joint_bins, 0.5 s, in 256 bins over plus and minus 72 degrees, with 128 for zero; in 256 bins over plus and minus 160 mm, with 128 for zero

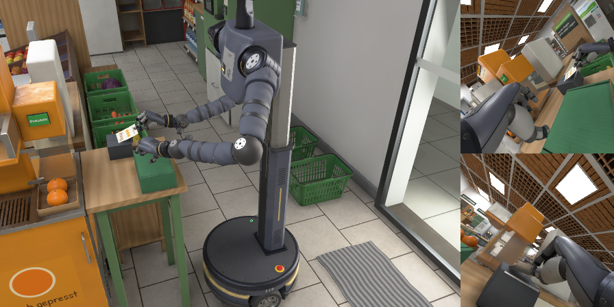R joints -20 6 -1 97 13 25 -7, 496 -242 119, 91 -2 -42, 42 0 91, 0, tips 15 38 124, 17 48 125, 6 44 72, -10 40 64, -21 40 58. L joints 43 52 -79 107 -10 -5 66, 501 68 157, 34 -46 -82, -49 66 -57, 36, tips 15 -12 124, 15 -82 125, 6 -44 74, -10 -40 66, -21 -39 60. Torso joints 870. Base. Camera 620 1450 1017, -28 -80 -54, -94 33 -1

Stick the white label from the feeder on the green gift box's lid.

124 115 117 130 122 142 116 0 128 129 128 128 128 128 128 128 124 128 128 125 128 128 126 128 128 128 128 128 128 128 95 128 128 128 128 128 128 128 128 128 128 128 128 128 128 128 128 128 128 128
